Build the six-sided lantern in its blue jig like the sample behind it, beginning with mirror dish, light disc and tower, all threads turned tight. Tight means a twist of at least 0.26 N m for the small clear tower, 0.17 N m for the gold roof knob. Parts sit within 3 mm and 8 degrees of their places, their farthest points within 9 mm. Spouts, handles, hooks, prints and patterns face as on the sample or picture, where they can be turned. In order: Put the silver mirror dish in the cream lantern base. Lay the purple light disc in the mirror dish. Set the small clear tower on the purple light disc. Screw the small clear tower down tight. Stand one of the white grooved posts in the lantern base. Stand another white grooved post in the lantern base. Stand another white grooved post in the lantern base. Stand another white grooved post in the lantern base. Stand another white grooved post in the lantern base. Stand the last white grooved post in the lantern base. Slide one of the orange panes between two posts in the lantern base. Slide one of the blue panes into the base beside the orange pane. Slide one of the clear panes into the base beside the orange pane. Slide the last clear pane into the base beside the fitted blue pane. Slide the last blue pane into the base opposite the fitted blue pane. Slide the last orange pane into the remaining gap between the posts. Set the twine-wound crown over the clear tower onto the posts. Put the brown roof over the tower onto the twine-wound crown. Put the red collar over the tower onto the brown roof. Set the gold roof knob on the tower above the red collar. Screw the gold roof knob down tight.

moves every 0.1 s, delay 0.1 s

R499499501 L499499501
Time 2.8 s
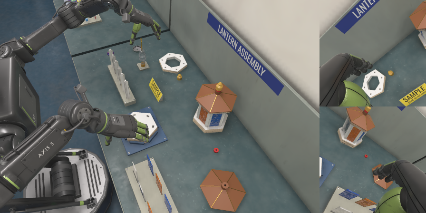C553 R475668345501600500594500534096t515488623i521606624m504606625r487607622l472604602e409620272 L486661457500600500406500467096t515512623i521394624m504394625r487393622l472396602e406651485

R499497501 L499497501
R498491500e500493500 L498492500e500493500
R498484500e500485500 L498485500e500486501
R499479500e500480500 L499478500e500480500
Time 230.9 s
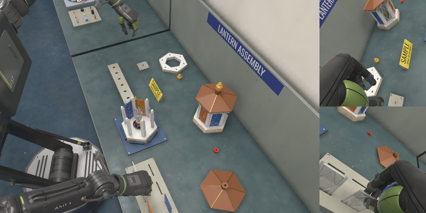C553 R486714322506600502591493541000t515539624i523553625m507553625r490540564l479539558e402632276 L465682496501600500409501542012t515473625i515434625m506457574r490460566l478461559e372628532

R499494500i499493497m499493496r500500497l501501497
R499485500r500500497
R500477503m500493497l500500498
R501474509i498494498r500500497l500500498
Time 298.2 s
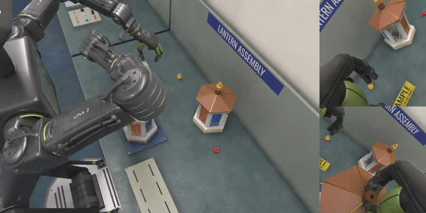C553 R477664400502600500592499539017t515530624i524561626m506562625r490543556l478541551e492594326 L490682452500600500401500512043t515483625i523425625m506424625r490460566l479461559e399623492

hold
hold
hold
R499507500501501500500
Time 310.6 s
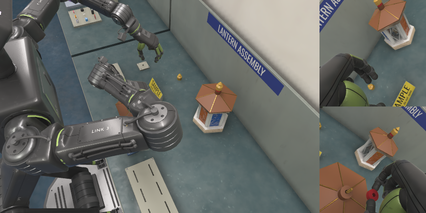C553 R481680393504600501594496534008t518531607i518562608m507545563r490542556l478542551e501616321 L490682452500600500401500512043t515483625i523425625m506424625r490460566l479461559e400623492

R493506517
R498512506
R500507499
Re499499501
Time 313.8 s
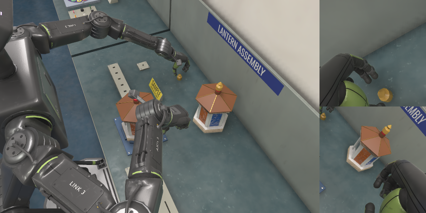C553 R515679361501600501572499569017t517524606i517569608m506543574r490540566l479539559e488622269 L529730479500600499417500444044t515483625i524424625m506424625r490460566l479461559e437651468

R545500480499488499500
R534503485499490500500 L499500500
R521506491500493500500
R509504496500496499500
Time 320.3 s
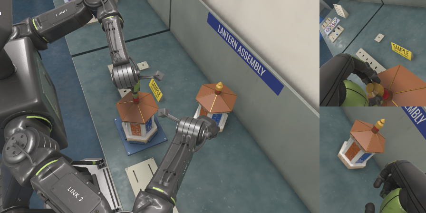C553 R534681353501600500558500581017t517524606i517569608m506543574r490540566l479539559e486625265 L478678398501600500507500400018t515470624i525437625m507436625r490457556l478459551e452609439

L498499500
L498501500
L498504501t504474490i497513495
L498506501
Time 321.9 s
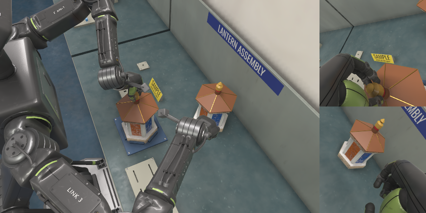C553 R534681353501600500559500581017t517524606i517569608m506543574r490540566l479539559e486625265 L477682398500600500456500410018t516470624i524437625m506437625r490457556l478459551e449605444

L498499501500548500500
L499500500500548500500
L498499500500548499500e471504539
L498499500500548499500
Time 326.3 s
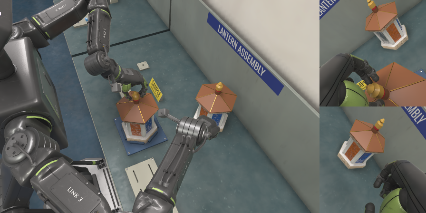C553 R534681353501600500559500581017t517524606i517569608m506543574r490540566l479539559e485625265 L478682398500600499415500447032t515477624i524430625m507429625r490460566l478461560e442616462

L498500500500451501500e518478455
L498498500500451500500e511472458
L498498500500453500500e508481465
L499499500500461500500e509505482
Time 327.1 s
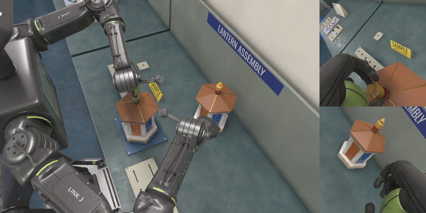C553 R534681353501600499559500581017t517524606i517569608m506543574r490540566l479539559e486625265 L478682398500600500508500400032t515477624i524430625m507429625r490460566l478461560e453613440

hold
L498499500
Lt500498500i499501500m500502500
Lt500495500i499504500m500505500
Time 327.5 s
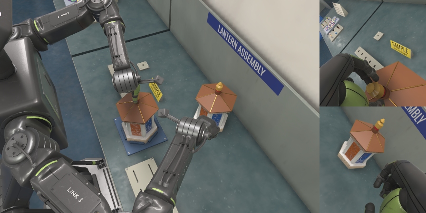C553 R534681353501600500559500581017t517524606i517569608m506543574r490540566l479539559e485625265 L477682398500600500507500400032t515477624i524430625m507429625r490460566l478461560e453613439

L498499501
Lt500496500i500504500m500504500
L498499500500501500500t500499500i500499500m500501500
L498499500500509500500t501490497i500503499m500504498r500500499l501500499e498494501
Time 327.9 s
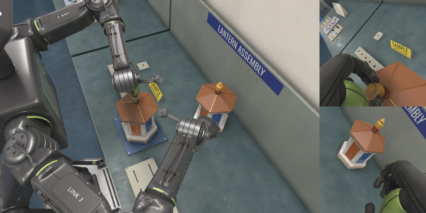C553 R534681353501600500559500581017t517524606i517569608m506543574r490540566l479539559e486625265 L477682398500600500507500400023t515472624i523434625m507434625r490460566l478461560e453613440

L498499501500521500500t502480493i499509497m499509496r500500497l501500497
L499499501500533500500t502481493m499510496
L499499502500543500500i499510498r500500497l501500497e489490518
L499499502500547500500t501482494r500500497l501500497
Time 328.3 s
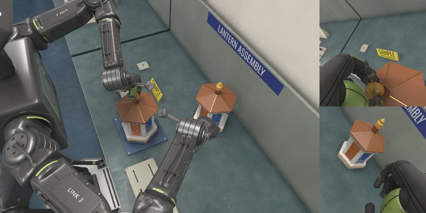C553 R534681353501600500559500581017t517524606i517569608m506543574r490540566l479539559e486625265 L477682398500600500469500405019t516469623i523434624m506436624r490460563l479461557e451610442

L499498501500548500500t501479493i499510497m500510496
L499499501500548500500t501480494m500509497r500500497l500500498e479496534
L499499501500548500500t501482495i499508498m500508498l500500498
L498499501500548500500t501484496i499506499m500506498r500499497e470501540
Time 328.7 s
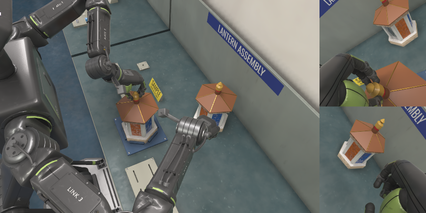C553 R534681353501600500558500581017t517524606i517569608m506543574r490540566l479539559e486625265 L477682398499600500413499450019t515470624i524435624m506437624r491460560l479461554e444607455

L498499500500549500500t501487496i499505499m500505498l500499498
L498499500500548500500t501490497i499504499m500504498e467506536
L499499501499547500500t500493498i499503499m500503499r499499499l500499499
L499499500499542500500t500494499l500499499e476501519
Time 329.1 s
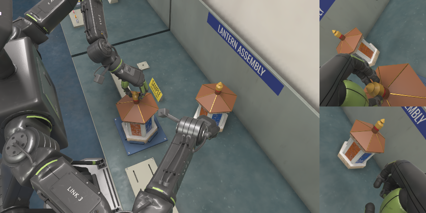C553 R534681353501600500558500581017t517524606i517569608m506543574r490540566l479539559e485625265 L477682399499600500402499521020t515469624i524434625m506435625r491459557l479460552e430608471

L498500500500536500500r499499499
L498500500500532500500t500493498r500499499l500499499
L499499500499530500500m500504498r500498499
L499499500499529500500e500521508
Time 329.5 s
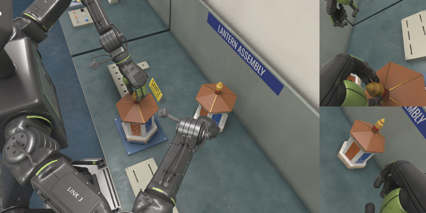C553 R534681353501600500559500581017t517524606i517569608m506543574r490540566l479539559e485625265 L477682399499600500427499568020t514470624i523434625m506435625r490458556l478459551e423608477

L499499500500530499500t502490498i499506499m500506498e503539511
L498499501500532499500t502488497i499506499e506548508
L498500501500538500500t502486496i499506498m500506498e512547500
Re501498502 L498500500500542500500t501489497
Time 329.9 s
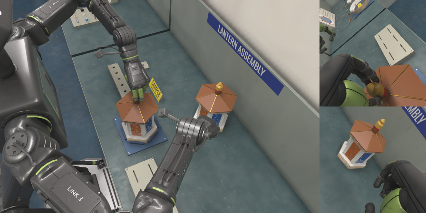C553 R534681353501600500559500581017t517524606i517569608m506543574r490540566l479539559e485625265 L478682399500600500465500594020t515470624i523434625m506435625r490457556l478459551e424622481

L498499500500539500500t500492498i500506499m501505499
L498499500500532500500i500505499
L498499500500518500500
L497499501500506500500t501493498i499504499m500504498
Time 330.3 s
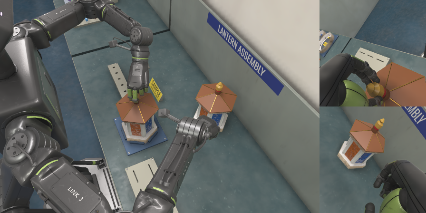C553 R534681353501600500559500581017t517524606i517569608m506543574r490540566l479539559e485624265 L478682398500600499517501599020t514471624i524435625m507436625r490457556l478459551e432632476

Lt501494499i499503500m500503499
Lt502495499i499502500r500501501l500500501
Lt501496499i500501499m500502499
Lt500499500m500501500r500499500
L498500501501497500500t500501500i500499500m500499500r500499499l500500499
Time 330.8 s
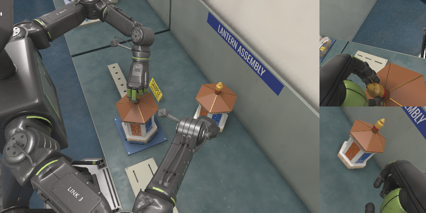C553 R534681353501600500559500581017t517524606i517569608m506543574r490540566l479539559e485624265 L478682398500600499519501598021t514471624i523434625m506435625r490458557l478459551e432633475

L498500500501487500500t500503500i500497500m500497500
L498500501501476499500t501505500i500495501m500495500
L499499501500465499500i500497500
L499498500500457499500r500501502l500500502e480475512
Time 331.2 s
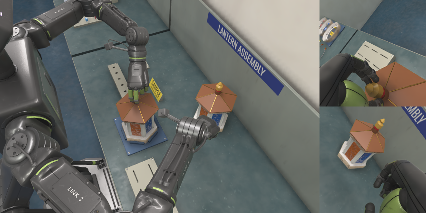C553 R534681353501600500558500581017t517524606i517569608m506543574r490540566l479539559e485624265 L477682399500600500493500600029t514475624i523431626m506431626r490457556l478459550e429631478

L499498500500459499500r500502506l501501503
L499498500499464500500i500499500r500501504l501502506e491473501
L498499499499466500500r500503504l501501503e495485501
L498499500500464500500t501500500r500502504l501502503e502499498
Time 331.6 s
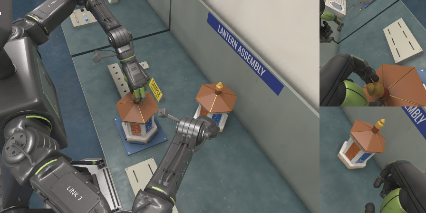C553 R534681353501600500559500581017t517524606i517569608m506543574r490540566l479539559e485624265 L477682399500600500439500579032t514477624i523430625m506430626r490458560l478460555e423620481

L499499500500462500500l501501503
L500499500500460500500
L499499500500457500500r500500502
L499499499500454499500l500500501
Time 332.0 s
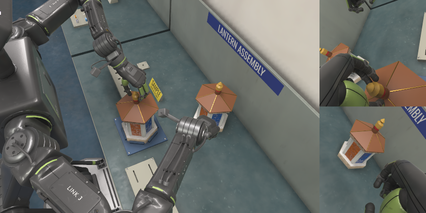C553 R534681353501600500559500581017t517524606i517569608m506543574r490540566l479539559e485624265 L477682399499600500406499533032t515477624i523430625m506430626r490460564l479461558e426620479

L500499499500452499500r500499501e535495468
L499499500500451500500r500499501
L499499500500451500500l500499501e534497460
L499499500500451500500e529491459
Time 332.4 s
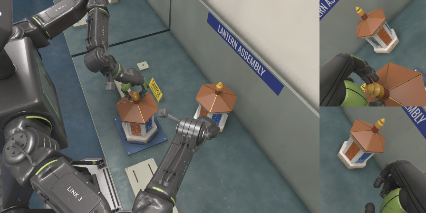C553 R534681353501600500559500581017t517524606i517569608m506543574r490540566l479539559e485624265 L477682398500600499407500462032t515477624i523430625m506430626r490460566l479461559e439619466

L498499500501451501500e523479455
L498499500501451501500e517473455
L498499500500451500500e511473459
L499499500500454500500e508485469
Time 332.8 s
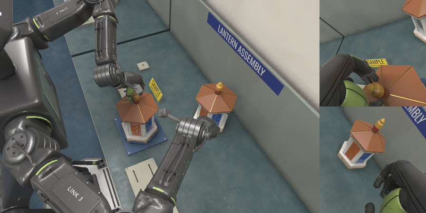C553 R534681353501600500559500581017t517524606i517569608m506543574r490540566l479539559e485624265 L477682398500600500457500410032t515477624i523430625m506430626r490460566l479461560e449611447

L499499501500462500500e509509484
L499499501500473500500
L498499501500487500500e504511498
L498499500
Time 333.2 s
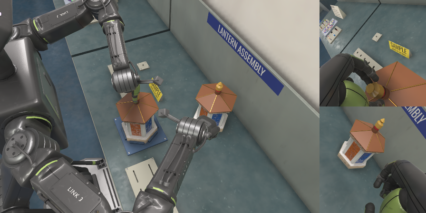C553 R534681353501600500559500581017t517524606i517569608m506543574r490540566l479539559e486624265 L478682398500600500507500400032t515477624i523430625m506430626r490460566l479461560e452611439

L498499500500500500500
hold
Lt500495500i500504500m500506500
L499500501
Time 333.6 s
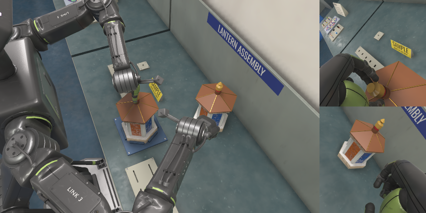C553 R534681353501600500558500581017t517524606i517569608m506543574r490540566l479539559e485624265 L477682398500600500508500400032t515476624i523430625m506430626r490460566l479461560e453612439

Lt500495500i500505500
Lt500498500i500501500m500502499
L498499501500505500500t500493498i500503499m500504498r500500498l500500498
L499499500500517500500t501488496i499504498m500506497r500500497l501500497e496487500
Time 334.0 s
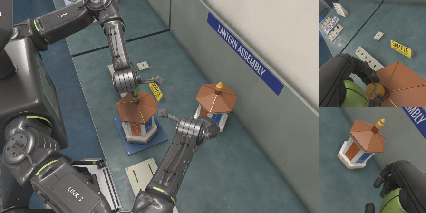C553 R534681353501600500559500581017t517524606i517569608m506543574r490540566l479539559e485624265 L477682398500600500507500400023t515472625i523434625m506435625r490460566l479461560e453612439

L499499500499529500500t501490497m500505498e492479503
L498499501499539500500t501489497i499505499m500506498r500500497l501499497
L498498501500546500500t501487497i500507499m500508498r500500497
L499498501500548499500t500485495i500508498m499509497r500500497l500500498
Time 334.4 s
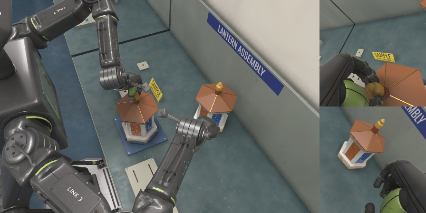C553 R534681353501600500558500581017t517524606i517569608m506543574r490540566l479539559e485624265 L477682398499600500459499409020t516470624i523434625m506436625r490460562l479460556e450606442

L499499501500548499500t500484495i499508498r500500497l500500498
L499499501500548500500t500486496i499507498m500508497l500500498
L499499501500548500500t501488497i499505499m500506498r500499497l500499498
L498499501500548500500t500489497l500499498
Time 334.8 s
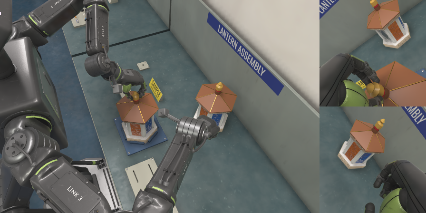C553 R534681353501600500558500581017t517524606i517569608m506543574r490540566l479539559e486624265 L477682398499600500408499460019t515470624i524435625m506436625r491460559l479460553e442605456

L498499500500548500500t500490497i499504499m500505498e467507539
L498499500500547500500t500492498i500504499m500504498r499499499l500499499
L498499501500545500500t500493498i500503499r499499499l500499499e473501523
L498499501499538500500
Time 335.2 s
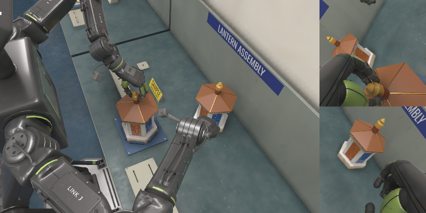C553 R534681353501600500559500581017t517524606i517569608m506543574r490540566l479539559e485624265 L477682398499600501405499531020t515470624i524435625m506435625r490458557l478458551e428608473

L498499500499532500500i499504499r500499499
L498499500500529501500t500491498i499505499m500506498
L499499500500529500500t501490497i499506499m500507498e498509505
L499499500499529500500t501489497e501529510
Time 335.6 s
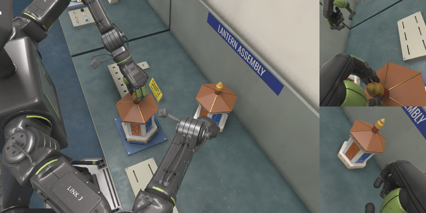C553 R534681353501600500559500581017t517524606i517569608m506543574r490540566l479539559e485624265 L477682399500600500431499572020t515470624i523435625m506435625r490457556l478458551e423606477

L498499501499529500500e504544511
L498499501500533500500t501490497m500505498e509551506
L498499501501540500500t501491498i500504499e516547497
L498499501500542500500t500493499i500503499m500504499
